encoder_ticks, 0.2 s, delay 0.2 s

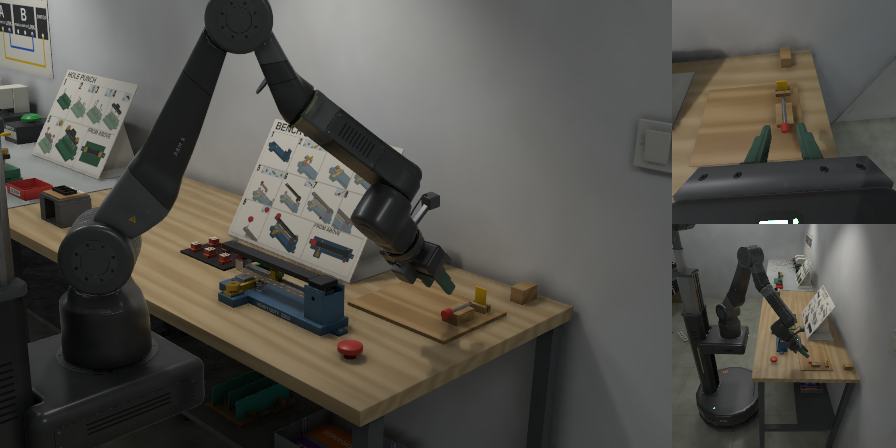R joints 39 38 89 63 30 91, 547 -306 98, 71 0 -71, 0 -100 0, 36. Torso joints 413. Base. Camera -596 -1212 668, 67 68 -30, 72 -70 2
2492,2484,3063,2764,2385,3079,36,413,0,0,2048

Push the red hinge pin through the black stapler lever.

2490,2542,3051,2841,2362,2997,36,413,0,0,2048
